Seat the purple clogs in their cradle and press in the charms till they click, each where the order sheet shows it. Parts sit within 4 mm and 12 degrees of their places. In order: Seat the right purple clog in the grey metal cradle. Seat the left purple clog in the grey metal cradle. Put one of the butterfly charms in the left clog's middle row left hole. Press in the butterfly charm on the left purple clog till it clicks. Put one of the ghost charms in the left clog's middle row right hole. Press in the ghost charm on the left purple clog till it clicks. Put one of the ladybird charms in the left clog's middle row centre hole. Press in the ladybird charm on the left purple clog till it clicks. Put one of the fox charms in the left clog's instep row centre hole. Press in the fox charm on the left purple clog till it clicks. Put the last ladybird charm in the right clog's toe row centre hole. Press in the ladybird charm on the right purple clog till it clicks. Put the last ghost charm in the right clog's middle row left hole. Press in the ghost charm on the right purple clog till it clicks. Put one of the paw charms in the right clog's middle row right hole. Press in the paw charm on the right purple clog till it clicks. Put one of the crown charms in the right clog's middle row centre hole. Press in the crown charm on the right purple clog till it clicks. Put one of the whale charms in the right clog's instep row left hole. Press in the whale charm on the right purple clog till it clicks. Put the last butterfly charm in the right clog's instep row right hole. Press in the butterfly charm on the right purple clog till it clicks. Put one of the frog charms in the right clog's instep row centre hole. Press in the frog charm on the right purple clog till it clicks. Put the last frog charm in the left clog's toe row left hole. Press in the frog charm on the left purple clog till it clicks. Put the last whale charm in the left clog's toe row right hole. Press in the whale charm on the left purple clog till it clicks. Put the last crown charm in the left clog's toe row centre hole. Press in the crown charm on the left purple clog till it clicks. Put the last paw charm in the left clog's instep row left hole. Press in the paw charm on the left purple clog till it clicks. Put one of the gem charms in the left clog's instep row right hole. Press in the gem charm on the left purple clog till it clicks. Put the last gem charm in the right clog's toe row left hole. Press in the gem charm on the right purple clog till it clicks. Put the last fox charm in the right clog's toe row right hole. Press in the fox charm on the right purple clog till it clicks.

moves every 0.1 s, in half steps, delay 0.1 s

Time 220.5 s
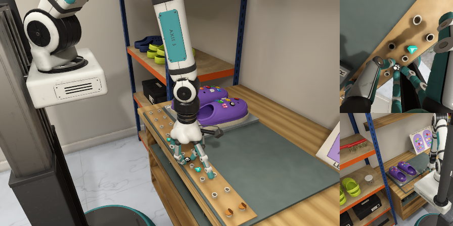C529 R510626400500600500403500476020t500483648i612464629m511515648r489515647l387463629e482465407

Rt500504497i498500502m497496497r502497497l503501502
Ri497501503m497497497l505501504
R498496500t500505497i495501504l506502505
R498482500i494502505r502498499l506502505
R498464502t500504498i494502505l506502504
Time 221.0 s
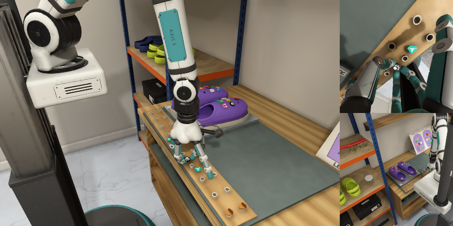C529 R510625400500600500403500476019t500483647i609464632m510514647r489515646l392465633e482465407

R501436512500490500500m498497498l506502504
R503416528500478500500i495502504r503497498l505502504
R508420559500466500500i495502504
R513438586500456500500
R518460602500450502500
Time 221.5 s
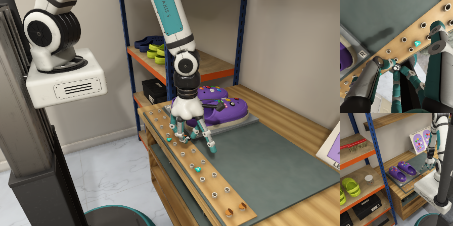C529 R511607409500600500409500458019t500483647i601467638m511514647r489515646l399467639e470453414

R519476606502446502500
R520484605502442500500
R518486602502440500500
R518484602498438500500
R516484602494438497500
